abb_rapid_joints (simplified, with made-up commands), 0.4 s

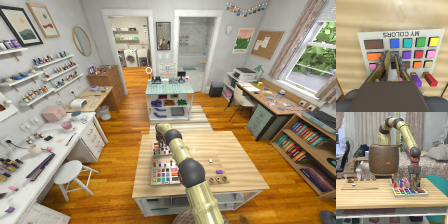R joints -4 72 14 44 -1 50 12, 807 50 44, -1 -2 -100, -12 -99 2, 16. Torso joints 387. Base. Camera 57 170 1092, 77 -20 -61, -25 -97 0
MoveAbsJ [-4.0,72.3,14.1,44.0,-1.2,50.3,11.7], v10, fine, tool0;
g_MoveTo 15.9;
Set_torso [387.2];
Set_base [0.0,0.0,0.0];

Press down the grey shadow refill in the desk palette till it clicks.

MoveAbsJ [-3.7,64.3,15.8,49.8,-0.3,50.2,10.9], v150, fine, tool0;
g_MoveTo 56.0;
Set_base [0.5,0.1,0.0];
